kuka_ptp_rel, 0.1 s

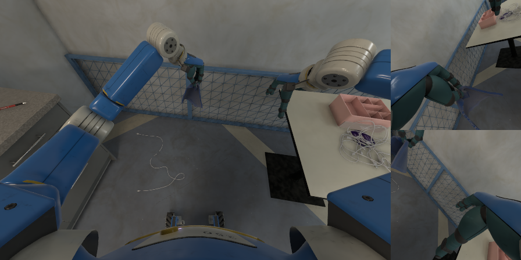R joints 56 96 -51 130 69 -63 59, 505 -288 1121, 0 0 -100, 100 0 0, 96, tips 15 -12 123, 21 106 124, 4 106 125. L joints 59 25 -31 88 53 -80 7, 642 -9 1107, 3 -3 -100, -71 70 -5, 0, tips 17 -42 122, 22 -56 126, 3 -51 123. Torso joints 690. Base. Camera 128 -2 1472, 60 -1 -80, -1 -100 0

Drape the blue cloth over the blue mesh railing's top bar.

R: PTP_REL {A1 0.00, A2 -0.28, A3 -0.09, A4 -0.35, A5 -0.03, A6 -0.04, A7 -0.18}
L: PTP_REL {A1 0.10, A2 -0.13, A3 -0.05, A4 -0.48, A5 0.03, A6 0.16, A7 -0.22}
SET_base({forward 33.3, left -4.7, turn_left -0.43})
